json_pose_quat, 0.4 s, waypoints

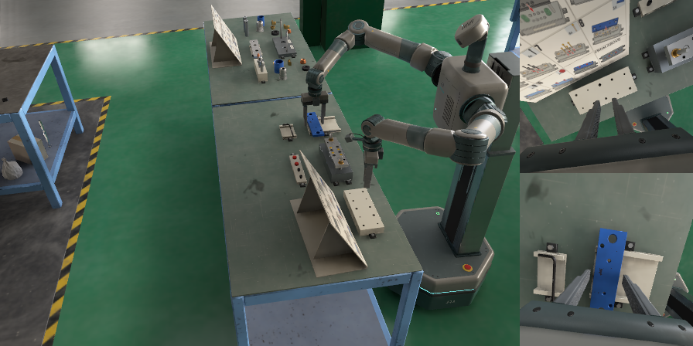R 634 -332 34, 0 0 -100, -100 -5 0, 76. L 541 313 162, 0 0 -100, -22 -98 0, 28. Base. Camera 1010 1671 1360, -3 -78 -63, -100 8 -5
{"right": {"position": [0.634, -0.332, 0.034], "rotation": [0.001, 0.725, -0.689, 0.000], "gripper": 0.076}, "left": {"position": [0.541, 0.313, 0.162], "rotation": [0.002, -0.994, 0.110, -0.002], "gripper": 0.028}, "base": [0.000, 0.000, 0.000]}

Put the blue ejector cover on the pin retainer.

{"right": {"position": [0.634, -0.332, 0.031]}, "left": {"position": [0.540, 0.313, 0.162]}}
